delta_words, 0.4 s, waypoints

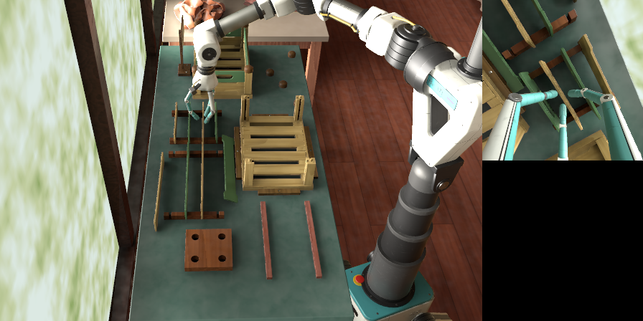R -104 1275 1491, -7 100 0, -53 -4 84, 26, tips 0 -19 199, 17 10 200, -17 10 199. Base. Camera 1328, 2 71 71, 100 -2 0

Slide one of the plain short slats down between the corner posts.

R down 9 near 1 tipaway 0 open 1t500500500i500500500m500500500 B500500500
